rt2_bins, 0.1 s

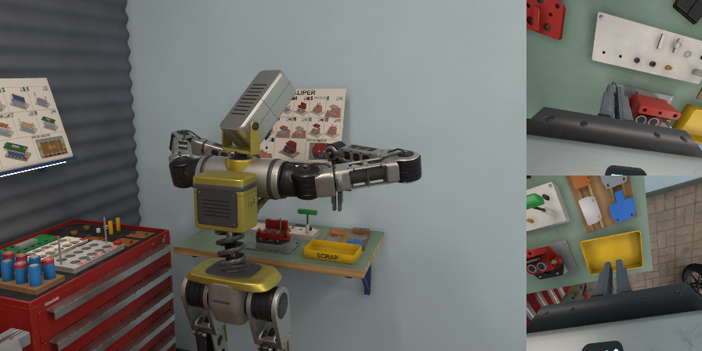R 322 -237 182, 14 1 -99, 4 -100 0, 9. L 391 122 114, 13 1 -99, 4 -100 0, 4. Base. Camera -1371 -723 651, 89 41 -20, 41 -91 -1

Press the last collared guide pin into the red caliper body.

0 128 128 128 128 128 128 234 116 116 134 128 128 128 254 128 128 128
